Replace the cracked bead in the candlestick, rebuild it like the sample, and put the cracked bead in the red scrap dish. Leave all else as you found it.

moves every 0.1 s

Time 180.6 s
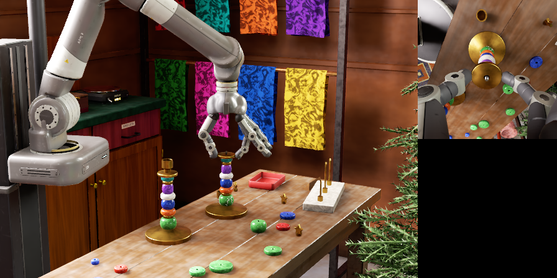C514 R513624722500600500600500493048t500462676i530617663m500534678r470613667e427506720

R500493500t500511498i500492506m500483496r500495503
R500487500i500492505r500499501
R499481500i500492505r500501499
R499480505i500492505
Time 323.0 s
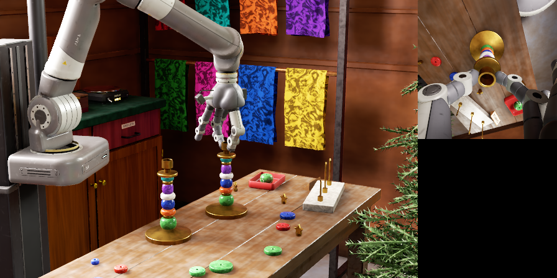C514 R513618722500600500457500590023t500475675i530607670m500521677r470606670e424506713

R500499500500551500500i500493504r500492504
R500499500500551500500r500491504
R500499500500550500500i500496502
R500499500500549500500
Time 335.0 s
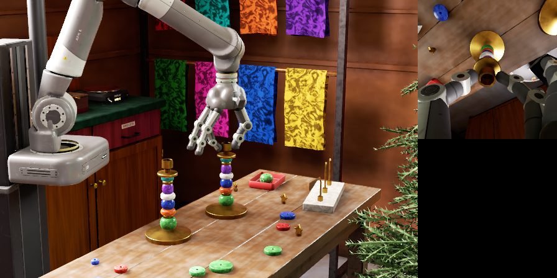C514 R513618722500600500407500464029t500472676i530595677m500525678r470597676e425505727

Rt500497500i500517491r500517490
Ri500520488r500514491
Ri500516489r500514489
Rt500498500i500512490m500502500r500514488
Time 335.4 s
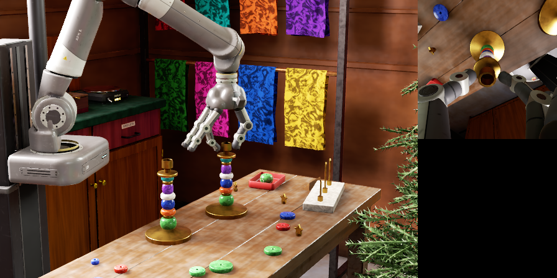C514 R513618722500600500407500464037t500469676i530618663m500529678r470615665e425505727

R500494499t500491500i500508493m500509500r500511491
R500487499t500491500i500505496r500509492
R498478500i500503498r500506494
R496469501
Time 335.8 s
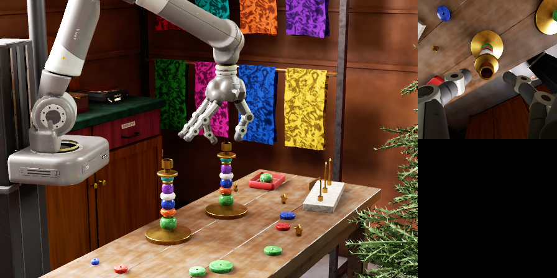C514 R512613722500600500407500464052t500461676i530625657m500537678r470621660e422504727

R488465500r500505496
R481466500r500505496
R481474500
R486484500
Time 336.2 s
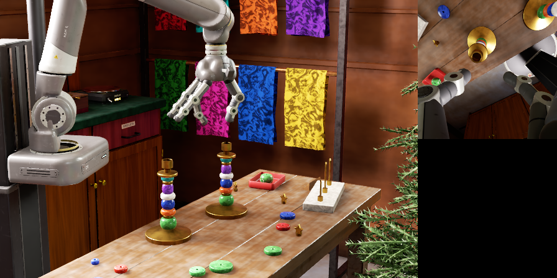C514 R505598722500600500407501464054t500460676i530625657m500538678r470624657e411501725

R493494500
hold
R500500500
hold
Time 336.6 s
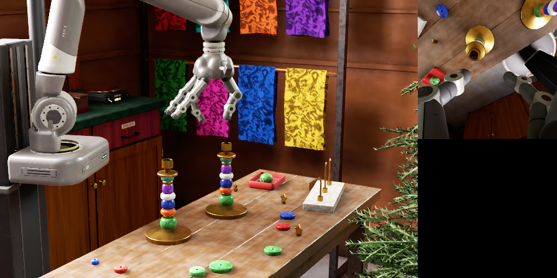C514 R504597722500600500407500464054t500460676i530625657m500538678r470625657e409501725

hold
hold
hold
hold
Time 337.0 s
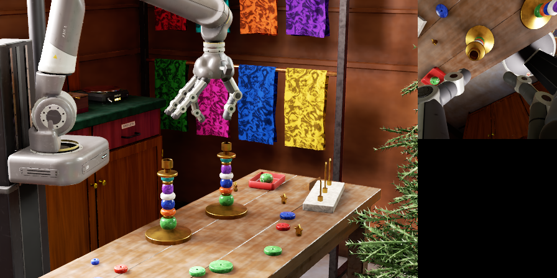C514 R504597722500600500407500464054t500460676i530625657m500538678r470625657e409501725

hold
hold
hold
hold
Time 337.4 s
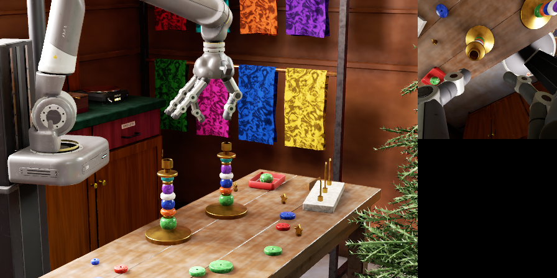C514 R504597722500600500407500464054t500460676i530625657m500538678r470625657e409501725

done
